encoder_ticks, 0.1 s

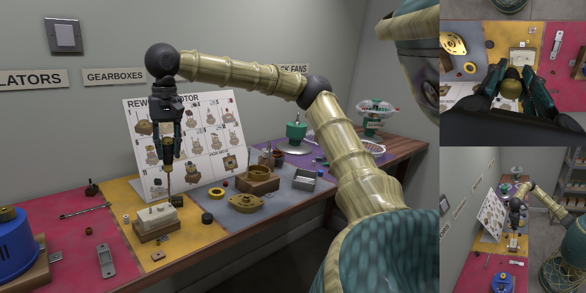R joints 133 53 73 109 -59 -99 -83, 623 -251 250, -2 2 -100, 67 74 0, 31. Torso joints 554. Camera 175 270 518, 45 -82 -35, -87 -49 2
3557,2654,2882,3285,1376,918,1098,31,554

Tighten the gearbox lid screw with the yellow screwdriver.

3525,2657,2922,3285,1363,888,813,22,554
